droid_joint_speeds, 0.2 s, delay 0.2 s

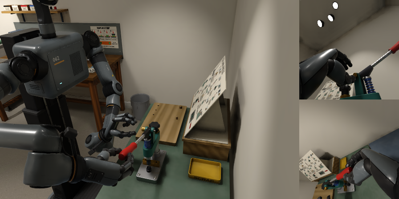R joints 19 80 -15 91 131 -54 37, 591 -336 295, -6 94 -33, 92 -7 -38, 17, tips 17 29 123, 25 62 124, 6 63 124, -14 43 56. L joints 31 0 -76 60 -95 -101 127, 498 -110 215, 100 9 3, 5 -24 -97, 28, tips 17 -24 124, 26 -69 125, 6 -69 124, -13 -41 66. Torso joints 708. Base. Camera 865 -737 742, -36 80 -48, 92 39 -4

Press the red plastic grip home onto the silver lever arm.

[0.07, 0.04, -0.20, 0.16, -0.01, 0.23, 0.06, 0.98, 0.000, 0.000, 0.000, 0.000, 0.000, 0.000, 0.000, 0.000, 0.000, 0.000, 0.000, 0.000, 0.00, -0.01, 0.00, -0.02, 0.00, 0.00, 0.01, 0.71, 0.000, 0.000, 0.000, 0.000, 0.000, 0.000, 0.000, 0.000, 0.000, 0.000, 0.000, 0.000, 0.004, 0.000, 0.000, 0.00]
